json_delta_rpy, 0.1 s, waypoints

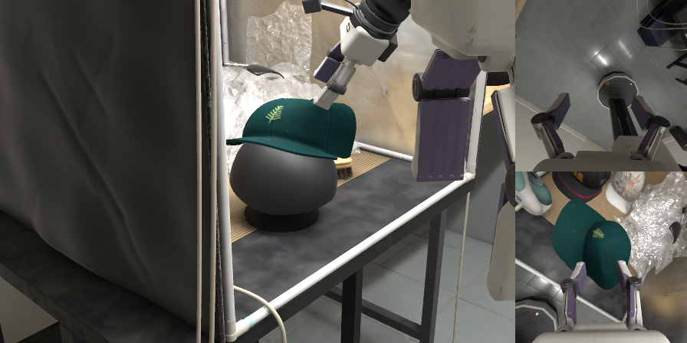R 539 -450 1006, 45 -42 -79, -10 -90 42, 52. L 563 247 1132, 0 0 -100, 0 -100 0, 96. Camera 663 492 1266, -2 -92 -39, -100 3 -3

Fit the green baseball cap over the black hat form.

{"right": {"position": {"x": -16.1, "y": 15.7, "z": 36.4}, "rotation": {"roll": 0.0, "pitch": 0.3, "yaw": 0.0}}, "left": {"position": {"x": 0.3, "y": 0.2, "z": -0.2}, "rotation": {"roll": -0.1, "pitch": -0.1, "yaw": 0.0}}}
